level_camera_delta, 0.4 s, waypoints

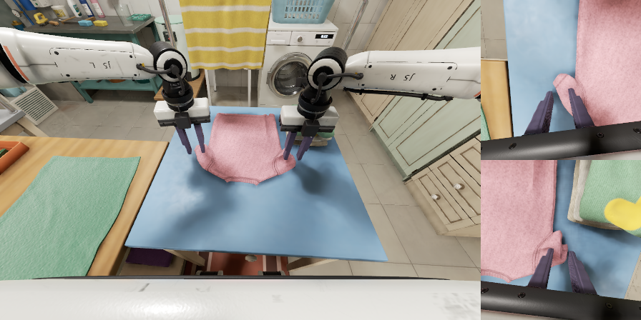R 167 394 327, 0 100 0, 100 0 -4, 32. L -146 392 353, 0 100 0, 99 0 14, 32. Base. Head 0 52. Camera 1228, 0 79 61, 100 0 0

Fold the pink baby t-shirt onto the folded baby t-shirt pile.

R501520498500500500500 L501520500500497500500 B500500500
